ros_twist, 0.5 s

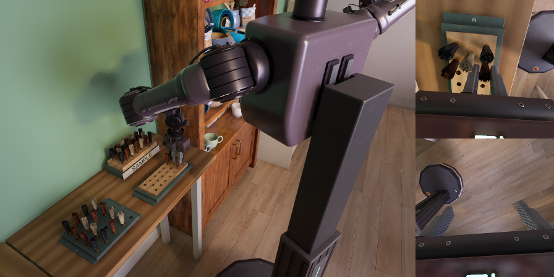R 191 -590 490, 0 0 -100, 0 -100 0, 110. L 478 119 76, 1 0 -100, -92 -38 -1, 18. Base. Camera -357 597 839, 65 -51 -56, -61 -79 1

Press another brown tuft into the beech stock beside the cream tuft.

right_twist: {linear: {x: 0.000, y: 0.000, z: 0.000}, angular: {x: 0.00, y: 0.00, z: 0.00}}
right_gripper: {position: 0.110}
left_twist: {linear: {x: 0.001, y: 0.001, z: 0.011}, angular: {x: 0.00, y: -0.01, z: 0.01}}
left_gripper: {position: 0.033}
cmd_vel: {linear: {x: 0.000, y: 0.000}, angular: {z: 0.000}}
